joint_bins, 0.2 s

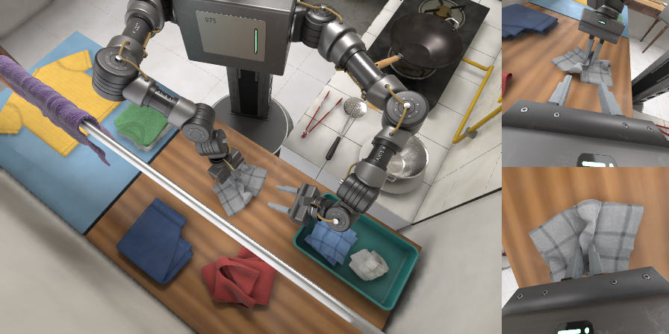R joints 106 -3 -116 92 -44 3 -56, 525 95 796, 17 34 -92, 90 -44 0, 12. L joints 97 46 -113 76 -34 65 -135, 570 236 865, -20 -86 -47, -97 23 0, 50. Torso joints 577. Base. Camera 841 224 1751, -37 -9 -93, -22 98 -1

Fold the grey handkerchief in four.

128 128 128 127 128 129 128 16 128 128 128 128 128 128 128 115 128 128 128 128
